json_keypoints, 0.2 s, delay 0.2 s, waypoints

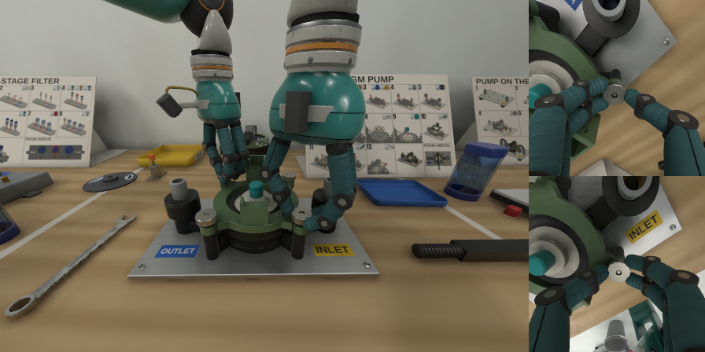R 380 -45 84, 0 1 -100, -55 -84 -1, 17, tips 0 -17 145, 12 17 146, -12 17 146. L 499 74 84, 0 -1 -100, 74 67 -1, 16, tips 0 16 145, 12 -18 146, -12 -16 146. Base. Head 0 25. Camera 200 0 214, 91 0 -42, 0 -100 0
{"right": {"points": [380.3, -46.7, 203.7, 390.4, -29.8, 83.9, 370.3, -60.6, 83.5], "thumb": [0.0, -17.2, 144.8], "index": [11.5, 16.8, 146.0], "middle": [-11.5, 16.7, 145.9]}, "left": {"points": [499.9, 75.4, 204.2, 512.7, 86.5, 84.0, 485.9, 62.0, 84.4], "thumb": [0.0, 16.4, 144.7], "index": [11.5, -17.6, 146.3], "middle": [-11.5, -16.3, 145.8]}, "base": [0.0, 0.0, 0.000], "head": [0.000, 0.438]}

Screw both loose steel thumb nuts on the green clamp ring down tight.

{"right": {"points": [378.1, -47.4, 205.7, 388.1, -39.3, 85.9, 370.7, -53.2, 85.6], "thumb": [0.0, -7.0, 140.7], "index": [11.5, 9.2, 143.5], "middle": [-11.5, 10.2, 143.8]}, "left": {"points": [499.4, 74.2, 205.2, 508.1, 77.7, 85.1, 488.7, 69.0, 85.4], "thumb": [0.0, 9.8, 141.8], "index": [11.5, -9.6, 143.3], "middle": [-11.5, -10.8, 144.0]}, "base": [0.1, 0.7, 0.000], "head": [0.002, 0.437]}
